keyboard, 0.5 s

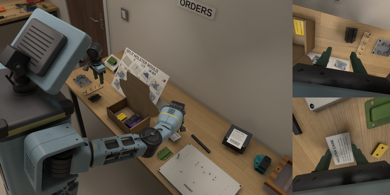R 184 1008 787, 1 100 0, -80 1 -59, 57. L -268 850 1071, 0 100 0, -67 0 74, 54. Base. Camera 1881, 2 68 73, 100 -3 0

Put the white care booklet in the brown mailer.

R> a4 r67 s2 e1 x2
